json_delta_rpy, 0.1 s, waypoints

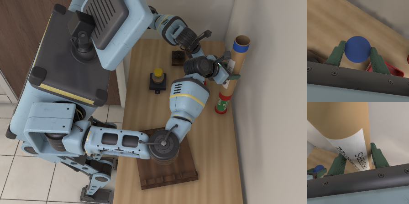R 666 70 270, 75 40 -53, 47 -88 0, 52. L 587 279 108, 47 22 -85, 33 -94 -6, 54. Base. Camera 386 -738 1199, -2 57 -82, 100 4 0

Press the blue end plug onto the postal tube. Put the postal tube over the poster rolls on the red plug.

{"right": {"position": {"x": 0.0, "y": 0.0, "z": -70.0}, "rotation": {"roll": -0.5, "pitch": 0.5, "yaw": -0.2}, "grip": 0.38}, "left": {"position": {"x": -0.2, "y": -0.7, "z": -0.3}, "rotation": {"roll": -0.2, "pitch": 0.0, "yaw": 0.6}, "grip": 0.40}, "base": {"forward": -0.1, "left": -0.1, "turn_left": 0.0}}
